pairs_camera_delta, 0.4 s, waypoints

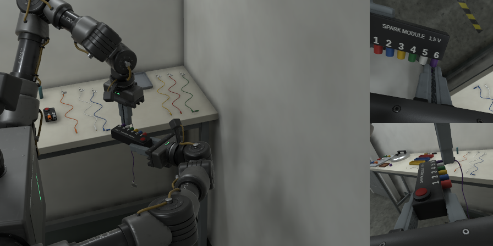R -129 59 1710, -79 -17 58, 59 -44 67, 36. L -170 -7 1764, 3 82 57, -82 -31 48, 3. Camera 1175, -1 -83 -55

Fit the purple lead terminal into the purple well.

R: position x=-2 y=+1 z=-2 rotation rx=+0.4 ry=-1.3 rz=-0.7 grip=-36 | L: position x=-1 y=+1 z=-1 rotation rx=+0.5 ry=+0.1 rz=-0.2 grip=-3
